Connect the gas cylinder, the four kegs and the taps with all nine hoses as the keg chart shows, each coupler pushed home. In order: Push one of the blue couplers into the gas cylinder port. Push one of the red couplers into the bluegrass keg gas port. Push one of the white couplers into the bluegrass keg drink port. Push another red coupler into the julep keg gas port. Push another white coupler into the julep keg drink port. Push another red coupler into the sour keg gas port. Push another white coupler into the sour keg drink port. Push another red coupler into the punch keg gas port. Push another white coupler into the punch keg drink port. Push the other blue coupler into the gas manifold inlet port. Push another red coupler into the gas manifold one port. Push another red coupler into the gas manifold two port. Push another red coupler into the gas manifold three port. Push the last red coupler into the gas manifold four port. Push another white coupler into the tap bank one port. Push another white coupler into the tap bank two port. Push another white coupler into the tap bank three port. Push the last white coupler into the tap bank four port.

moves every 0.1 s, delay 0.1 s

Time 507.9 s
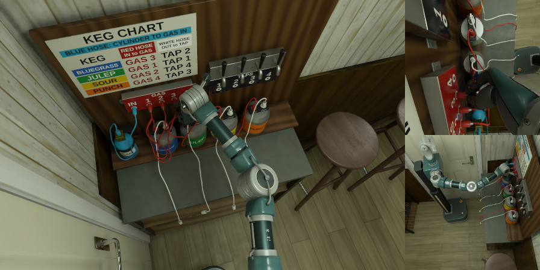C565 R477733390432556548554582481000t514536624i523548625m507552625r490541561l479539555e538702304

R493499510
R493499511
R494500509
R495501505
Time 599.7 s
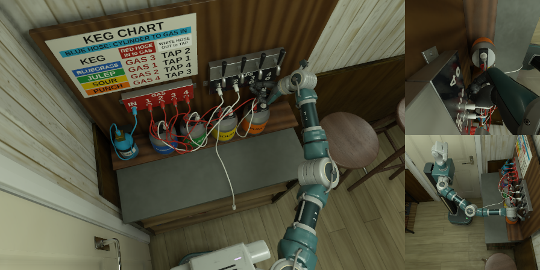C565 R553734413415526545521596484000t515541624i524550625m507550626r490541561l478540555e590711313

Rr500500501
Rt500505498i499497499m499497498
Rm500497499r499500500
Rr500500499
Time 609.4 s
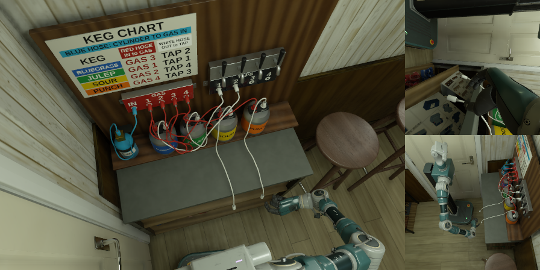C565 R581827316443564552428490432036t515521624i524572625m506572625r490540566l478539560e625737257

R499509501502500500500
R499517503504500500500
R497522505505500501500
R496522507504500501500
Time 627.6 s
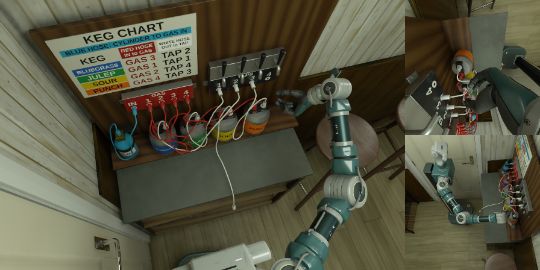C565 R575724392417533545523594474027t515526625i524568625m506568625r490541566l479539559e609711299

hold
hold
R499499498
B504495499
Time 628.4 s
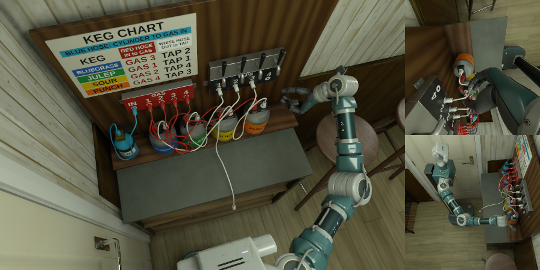C565 R582725397417533546523594473027t515526625i524568625m506568625r490541566l479539559e614711303

hold
hold
R499499497
hold
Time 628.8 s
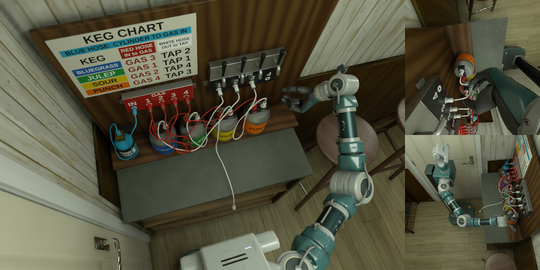C565 R580723396418533546523594474027t515526625i524568625m506568625r490541566l479539559e614711302

hold
hold
hold
R498503483497501501500t500498500i500502500m500502500
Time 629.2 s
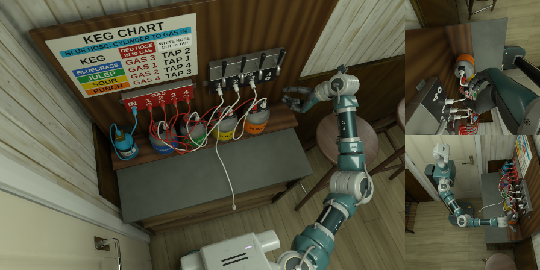C565 R581724397417533546523594474027t515526625i524568625m506568625r490541566l479539559e614711303

R498508468493501502500
R499512455490502503500
R498513449488502504500
R497515445487502504500
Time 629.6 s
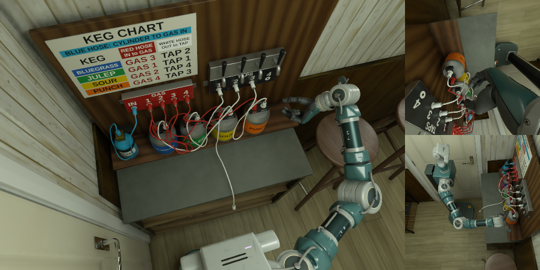C565 R580729378417536543518590459031t515524625i524570625m506570625r490541566l479539559e623715292

R496516444486502504500
R496517445486503505500
R496519445485503505500
R496520446485503505500
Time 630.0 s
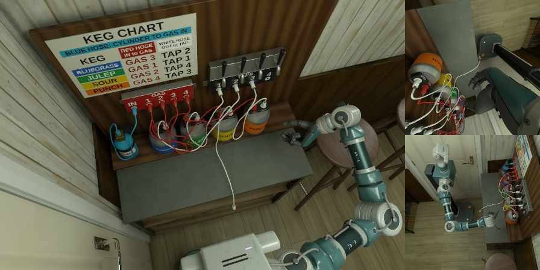C565 R579736359417538541511582444031t515524625i524570625m506570625r490541566l479539559e632715276

R495521446485504504500
R495523447485505504500
R495524447485505505500
R494526449485505505500
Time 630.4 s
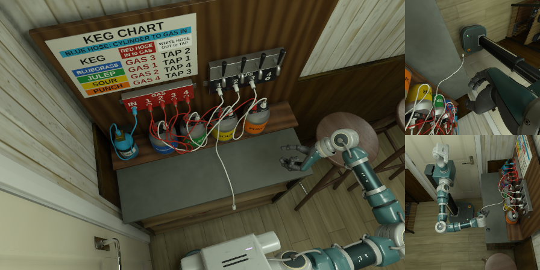C565 R576747335417541538500568426031t515524625i524570625m506570625r490541566l479539559e639706259

R493528450484506504500
R492531452484507504500
R492533454484508504500
R491536457484509504500
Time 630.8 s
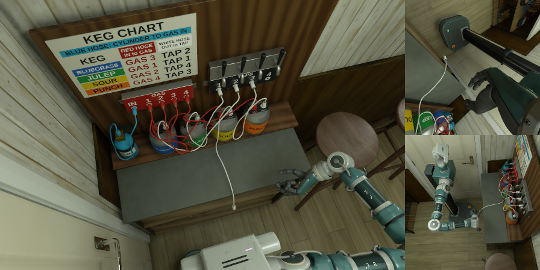C565 R573758318418544537489552415031t515524625i524570625m506570625r490541566l479539559e640694250

R489539461483510503500
R488542467484512502500
R487544473484512501500
R486547480485513501500
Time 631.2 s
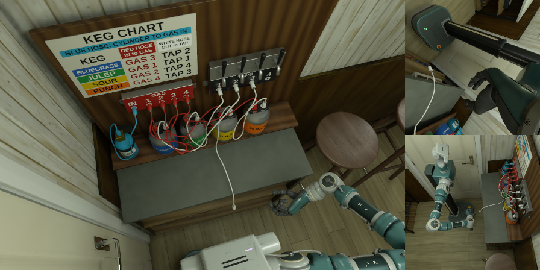C565 R568778304423550540471528408031t515524625i524570625m506570625r490541566l479539559e640695250

R484548487486514500500
R483549493486515499500
R482550496486514499500
R482552497487514499500
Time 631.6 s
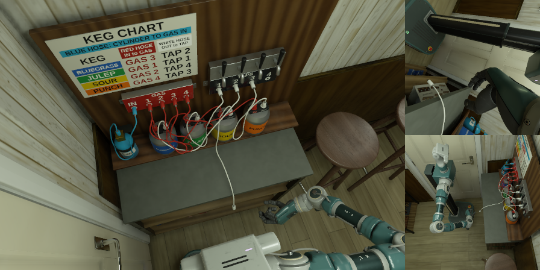C565 R562799301432559544453510412031t515524625i524570625m506570625r490541566l479539559e639709255

R480552499487515498500
R479551501487514498500e487542513
R477550504488513499500e484543513
R476548508490512499500
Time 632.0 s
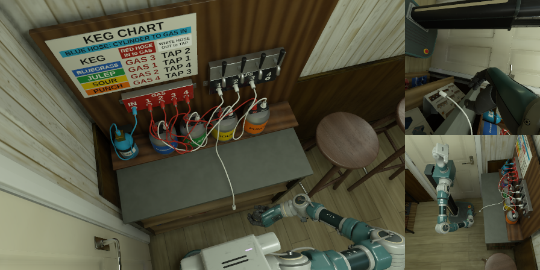C565 R555818303440566545438498421031t515524625i524570625m506570625r490541566l479539559e634727259

R476545509490511499500
R479536510493509499500
R482526510495506499500
R489514506
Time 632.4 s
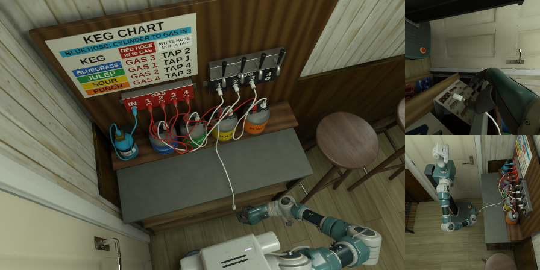C565 R546835307447572544428489431031t515524625i524570625m506570625r490541566l479539559e626742263

R496505502
R500500499
hold
hold
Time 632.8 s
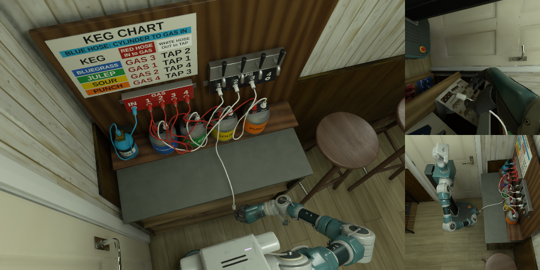C565 R546836308447572544428489431031t515524625i524570625m506570625r490541566l479539559e625743264

hold
hold
R500500500
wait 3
R495506503500500498500
R490512506499500497500
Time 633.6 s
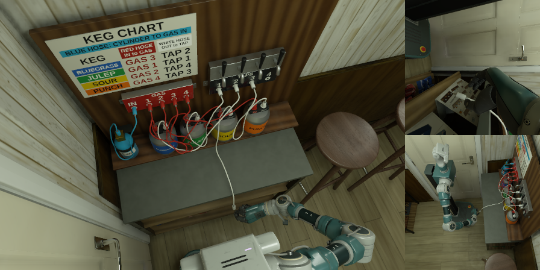C565 R546836308447572544428490431031t515524625i524570625m506570625r490541566l479539559e625744265

R486516508499499497500
R487516509
R489515507500500498500
R491512506
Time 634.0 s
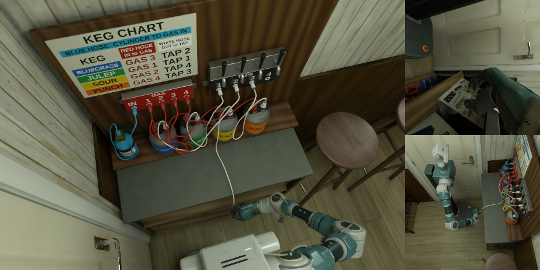C565 R541843312449575543428491431031t515524625i524570625m506570625r490541566l479539559e619750269

R494507503500500499500
hold
hold
hold
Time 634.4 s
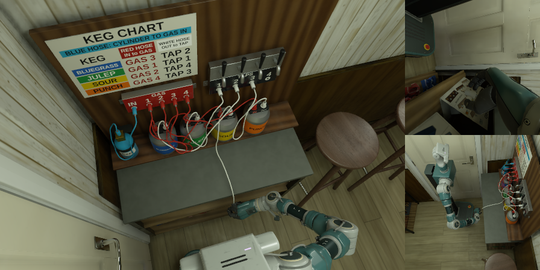C565 R539845313450575543428492431031t515524625i524570625m506570625r490541566l479539559e617751270

R498500499t500506500i500496500m500495500
R498501500
R498501500t500506500i500495500m500495500
Rt500505500i500495500m500495500
Rt500504500i500495500m500495500
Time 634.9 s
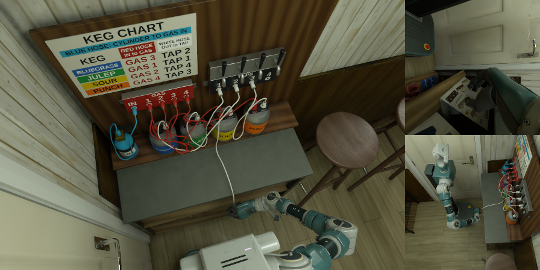C565 R539846313450575543428492431019t515531625i524564625m506564625r490541566l479539559e617752270

Rt500505500i500495500m500495500
Rt499505500i500495500m500495500
Rt499500500i500499500m500495500
R499500499m500495500
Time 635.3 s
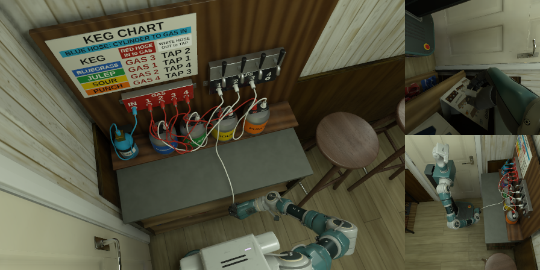C565 R539846313450575543428492431012t515533625i524561626m506558626r490541566l479539559e617752270

Rt501506498i500497499m500499499
Rt501512496i499495498m500498498r500500499l500500499
Rt502517495i499493498m500497497r500500497l500500497
Ri498492498m500495498l501500497
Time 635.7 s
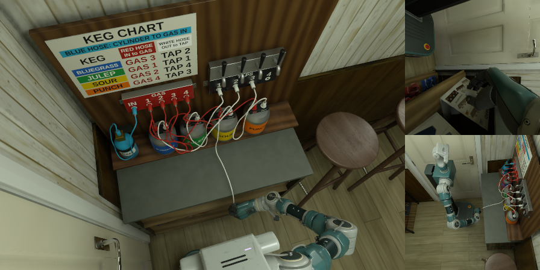C565 R539846313450575543428492431008t514536624i524561626m506557625r490541564l479539557e617752270

R499499499t502513496r500500497
Ri498490497r500500497l501501498
Rt502508498i499492497m499497498l500500498
Rt501506498i499494498m500498498
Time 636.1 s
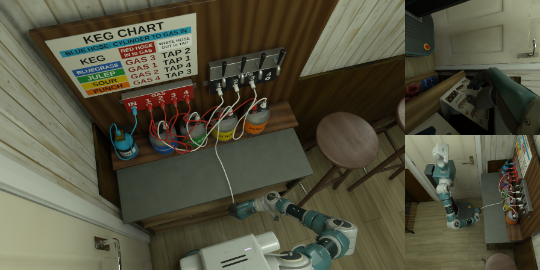C565 R539846313450575543428492431008t514536624i524560626m506557625r490540561l479540555e617752270

Rt501502500i500498500m500499500r500500501l500500501
Rt500501500i500501501m500501501l500500502
Rt500500499i500502500m500502500
Rt500499500i499502500m500502500
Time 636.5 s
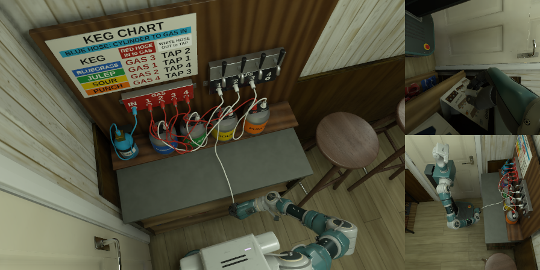C565 R539846313450575543428492431011t514535624i524562626m506558625r491540562l479540556e617752270

Rt500498500i499503500m500503500
Rt500495500i500504500m500505500r500500501
Ri500502499m500505500r500500502l500500501
Rt501497500l500500502
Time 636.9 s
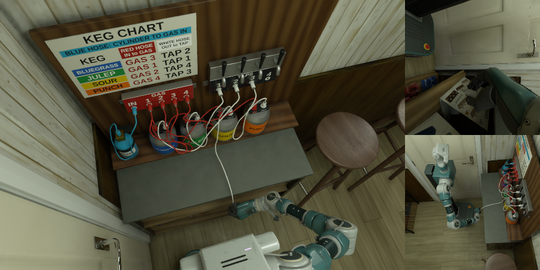C565 R539846313450575543428492431019t514530624i523565626m506564625r491540563l479540557e617752270

Ri500499499r500500502
Rr500500502
Rl500500501
hold
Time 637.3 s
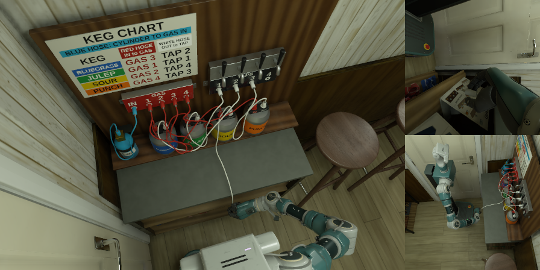C565 R539846313450575543428492431020t515529624i523564625m506564625r491540565l478540559e617752270

R500499498
R501499497
R501499497
R501499497
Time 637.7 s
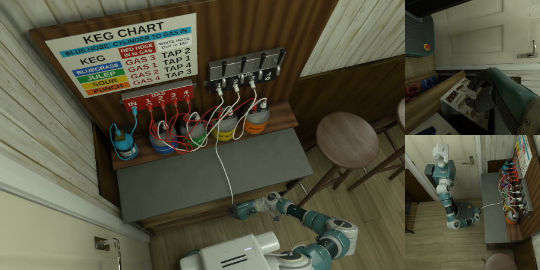C565 R539846312450575543428492431020t515529624i523564625m506564625r491540566l478540559e617751270

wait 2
R499499499
hold
Rt500503500i500499500m500497500
Rt500505500i500496500m500495500
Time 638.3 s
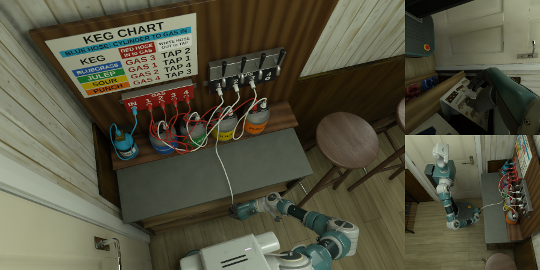C565 R539845312450575543428492431020t515530624i523564625m506564625r491540566l478540559e618751270

Rm500495500
Rt500505500i500496500m500495500
Rt500499500i500496501m500500499
Ri500496500m500500499
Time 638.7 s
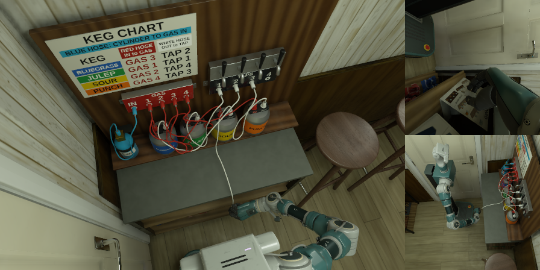C565 R539845312450575543428492431012t515533625i524560625m506560626r491540566l478540559e618751270

Ri500495500
Ri500494500
Rt500501500i500494500
Rt500505499i500499499m500499500
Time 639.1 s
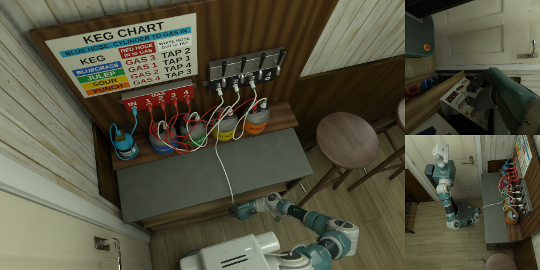C565 R539845312450575543428492431012t515531625i524555626m506561625r491540566l478540559e618751270

Rt501510498i499498498m500496499r499500498l501500499
Rt501513497i499497498m500494498r499500497l501500497
Rt500503500i500497500m500496500r500500501l500499501
Rt499500501m500497501
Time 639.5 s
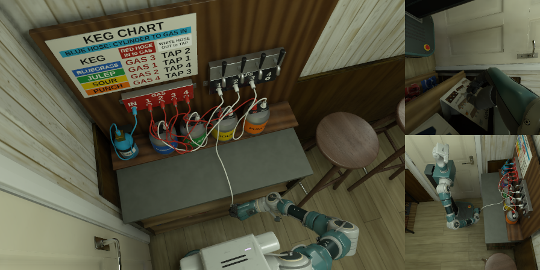C565 R539845312450575543428492431000t516541623i523552624m506556624r490540564l479540557e617751270

Rt499500502m500498502
Rt500503501m500496501
Rt500503500i500501500m500498500
Rt501506498i499497499m500497498r500500499l501501499
